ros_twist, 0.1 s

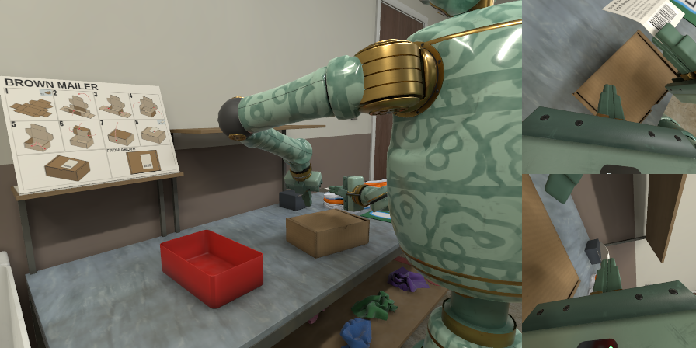R 518 -41 177, 100 4 -5, 5 1 100, 0. L 512 71 148, 30 -41 -86, -82 -58 -1, 0. Base. Camera -324 652 422, 89 -43 -17, -44 -90 -2

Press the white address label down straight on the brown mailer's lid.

right_twist: {linear: {x: -0.180, y: 0.147, z: -0.049}, angular: {x: -0.01, y: 0.02, z: -0.15}}
right_gripper: {position: 0.000}
left_twist: {linear: {x: -0.003, y: 0.005, z: 0.005}, angular: {x: 0.15, y: 0.08, z: -0.21}}
left_gripper: {position: 0.000}
cmd_vel: {linear: {x: 0.000, y: 0.000}, angular: {z: 0.00}}
